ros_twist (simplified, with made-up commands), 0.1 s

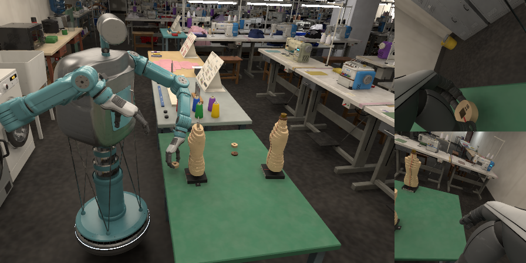R 418 -401 423, 0 31 -95, 100 0 0, 96, tips 15 -11 123, 21 103 125, 4 104 125. L 436 -28 45, 20 -6 -98, 29 96 0, 32, tips 16 -24 124, 21 -72 125, 4 -72 125. Base. Camera 870 -1174 866, -24 86 -46, 96 29 4

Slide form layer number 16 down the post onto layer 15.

right_twist: {linear: {x: 0.000, y: 0.000, z: 0.000}, angular: {x: 0.00, y: 0.00, z: 0.00}}
right_gripper: {position: 0.096}
right_thumb: {thumb_x: 0.000, thumb_y: 0.000, thumb_z: 0.000}
right_index: {index_x: 0.000, index_y: 0.000, index_z: 0.000}
right_middle: {middle_x: 0.000, middle_y: 0.000, middle_z: 0.000}
left_twist: {linear: {x: -0.001, y: 0.016, z: 0.120}, angular: {x: 0.00, y: 0.02, z: 0.68}}
left_gripper: {position: 0.018}
left_thumb: {thumb_x: 0.000, thumb_y: -0.010, thumb_z: -0.010}
left_index: {index_x: 0.000, index_y: 0.000, index_z: 0.000}
left_middle: {middle_x: 0.000, middle_y: 0.000, middle_z: 0.000}
cmd_vel: {linear: {x: 0.000, y: 0.000}, angular: {z: 0.00}}
